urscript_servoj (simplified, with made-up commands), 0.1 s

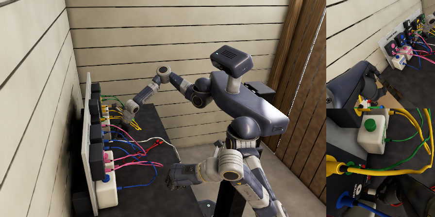R joints 53 100 -116 86 87 -45 154, 595 -291 130, 57 53 -63, -10 -71 -69, 0, tips 14 35 126, 16 52 126, 7 45 65, -10 42 58, -22 41 53. L joints 82 76 -38 100 103 -95 -5, 406 342 386, 12 -25 -96, -88 43 -22, 12, tips 15 -28 124, 16 -66 125, 6 -44 75, -10 -40 66, -21 -39 59. Torso joints 605. Base. Camera 598 864 1014, -22 -83 -51, -97 24 2
right: servoj([0.9244, 1.7388, -2.0252, 1.4945, 1.5238, -0.7914, 2.6831])
right: rq_move(255)
right: set_thumb([0.014, 0.035, 0.126])
right: set_index([0.016, 0.052, 0.126])
right: set_middle([0.007, 0.045, 0.065])
right: set_ring([-0.010, 0.042, 0.058])
right: set_little([-0.022, 0.041, 0.053])
left: servoj([1.4258, 1.3329, -0.6712, 1.7429, 1.7972, -1.6612, -0.0883])
left: rq_move(222)
left: set_thumb([0.015, -0.028, 0.124])
left: set_index([0.016, -0.066, 0.125])
left: set_middle([0.006, -0.044, 0.075])
left: set_ring([-0.010, -0.040, 0.066])
left: set_little([-0.021, -0.039, 0.059])
set_torso([0.605])
set_base([0.000, 0.000, 0.0000])

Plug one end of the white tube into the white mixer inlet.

right: set_thumb([0.016, 0.047, 0.123])
right: set_index([0.018, 0.042, 0.123])
right: set_little([-0.021, 0.041, 0.053])
left: set_index([0.015, -0.066, 0.125])
set_base([0.000, 0.000, 0.0002])
